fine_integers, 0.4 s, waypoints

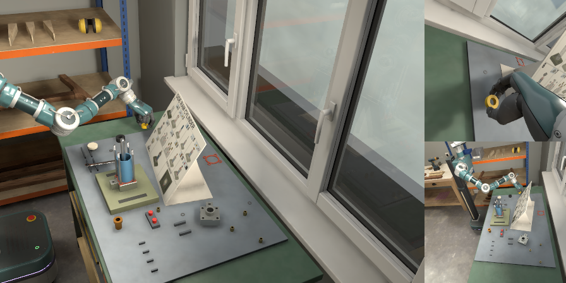R 697 -131 849, 1 0 -100, 81 -58 1, 24, tips 15 26 124, 24 65 126, 6 65 125, -10 41 57, -22 41 51. Base. Camera 175 -1780 1920, 39 73 -56, 90 -44 6
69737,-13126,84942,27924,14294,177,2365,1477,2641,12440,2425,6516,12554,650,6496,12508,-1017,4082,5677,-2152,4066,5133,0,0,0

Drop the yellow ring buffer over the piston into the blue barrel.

69724,-13046,86645,27935,14295,142,866,1605,4075,12071,2270,5774,12331,631,5872,12297,-1005,4274,5603,-2111,4068,5109,2,3,1
